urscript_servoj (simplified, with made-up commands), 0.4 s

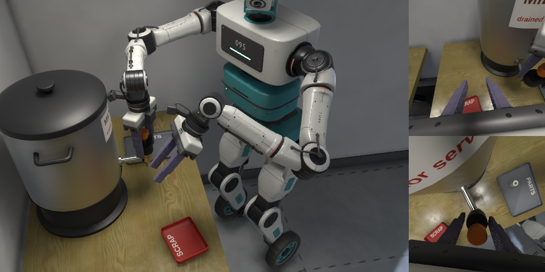R joints 86 10 -80 70 83 -98 119, 525 -27 952, 0 0 -100, -86 -51 0, 61. L joints 61 39 -49 110 -128 84 33, 580 139 1011, 59 -24 -77, -38 -93 0, 48. Torso joints 368. Base. Camera 954 859 1837, -46 -60 -66, -79 61 -1
right: servoj([1.5036, 0.1683, -1.3988, 1.2251, 1.4533, -1.7041, 2.0746])
right: rq_move(134)
left: servoj([1.0636, 0.6821, -0.8638, 1.9279, -2.2396, 1.4646, 0.5820])
left: rq_move(160)
set_torso([0.368])
set_base([0.000, 0.000, 0.0000])

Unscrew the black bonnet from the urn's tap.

right: servoj([1.4885, 0.1727, -1.3773, 1.2356, 1.4344, -1.7104, 2.6622])
right: rq_move(213)
left: servoj([1.0617, 0.6827, -0.8643, 1.9284, -2.2409, 1.4629, 0.5821])
set_base([0.000, 0.000, -0.0001])
